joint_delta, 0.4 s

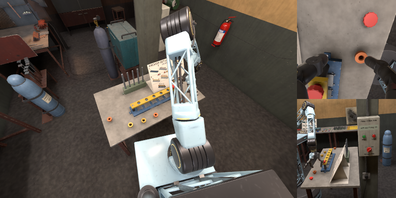R joints -1 49 -38 107 45 41 95, 629 -296 122, 0 1 -100, -94 -35 0, 75, tips 0 -50 176, 30 123 159, 0 48 178, -30 123 158. Torso joints 608. Camera 11 189 929, 57 -12 -82, -20 -98 0

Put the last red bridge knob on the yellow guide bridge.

R619493600482409451133505t500497500i500502498m500502500r500501499
